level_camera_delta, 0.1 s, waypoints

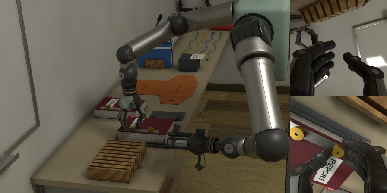R -108 880 1844, 0 100 -1, -96 0 -28, 28, tips 0 -23 145, 23 15 145, 0 22 147, -23 17 145. L 39 818 1568, -89 7 44, -43 -37 -82, 15, tips 0 18 144, 23 -15 146, 0 -15 146, -23 -15 146. Base. Camera 956, -2 38 93, 100 6 0

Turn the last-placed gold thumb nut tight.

R500499499500389502501t500500500i500506501m500500500r500505501 L500500500500500500499t500500500i500499500m500500500r500500500 B500500500
